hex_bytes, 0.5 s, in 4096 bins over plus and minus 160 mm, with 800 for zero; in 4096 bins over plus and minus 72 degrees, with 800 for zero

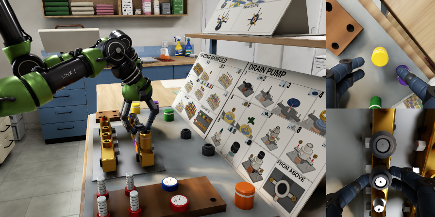R -80 287 743, 0 100 -1, -92 -1 -38, 34, tips 0 -28 145, 12 23 147, -12 23 147. L -129 269 1116, 0 100 0, 58 0 82, 54, tips 0 36 145, 12 -35 146, -12 -35 146. Base. Camera 377, -1 30 95, 100 2 0

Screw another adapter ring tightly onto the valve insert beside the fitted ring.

80E7FF801802802E33E5B8009327958007267AE8007357AE80080080080080080092E800800800800800800800800800800800800
